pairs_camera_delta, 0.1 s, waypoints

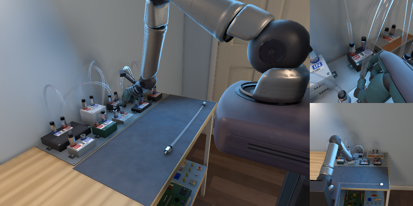R -173 11 933, -57 77 27, -12 -41 90, 0, tips 19 36 103, 19 55 105, 7 45 63, -10 43 56, -22 41 51. Base. Camera 451, -3 -91 -40

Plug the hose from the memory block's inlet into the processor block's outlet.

position x=+1 y=+7 z=+0 rotation rx=-0.5 ry=+0.3 rz=+0.0 grip=+1 thumb thumb_x=+3 thumb_y=+23 thumb_z=-13 index index_x=+5 index_y=-24 index_z=-15 middle middle_x=+0 middle_y=+0 middle_z=+1 ring ring_x=+0 ring_y=+0 ring_z=+0 little little_x=+1 little_y=-1 little_z=+1 | base forward=+0 left=+0 turn_left=+0.0
